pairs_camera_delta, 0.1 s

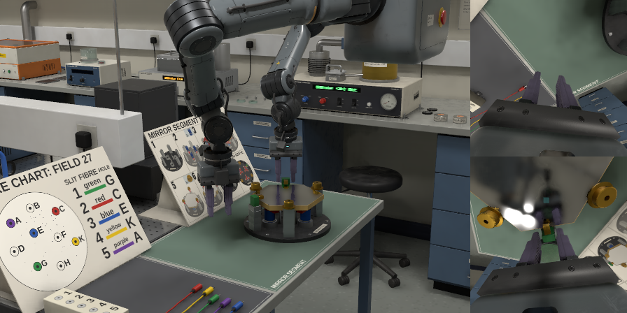R 151 61 1891, 3 92 38, -100 1 4, 33. L -39 131 1555, 2 96 28, 97 -8 22, 33. Base. Camera 695, -2 -96 -27

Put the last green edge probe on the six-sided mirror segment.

R: position x=+6 y=-30 z=-8 rotation rx=+0.0 ry=+0.0 rz=-0.1 | L: position x=+0 y=+0 z=+0 grip=+40 | base forward=+0 left=+0 turn_left=+0.0
